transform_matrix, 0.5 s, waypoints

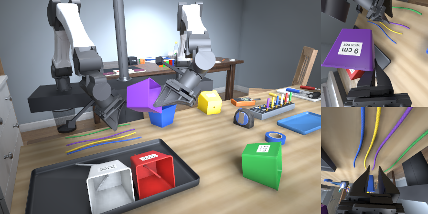R 411 -112 36, -20 52 -83, -94 -35 0, 24. L 519 26 142, 13 -68 -73, -71 45 -55, 1. Camera 1145 -143 364, -90 26 -34, 29 96 -3
right matrix: 0.290 -0.937 -0.195 0.411 -0.781 -0.350 0.517 -0.112 -0.553 0.003 -0.833 0.036; gripper: 0.024
left matrix: -0.693 -0.709 0.133 0.519 -0.586 0.447 -0.676 0.026 0.420 -0.546 -0.725 0.142; gripper: 0.001

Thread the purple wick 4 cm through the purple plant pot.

right matrix: 0.292 -0.936 -0.198 0.408 -0.780 -0.352 0.517 -0.108 -0.554 0.003 -0.833 0.014
left matrix: -0.693 -0.709 0.133 0.519 -0.587 0.447 -0.675 0.026 0.419 -0.546 -0.725 0.142; gripper: 0.000
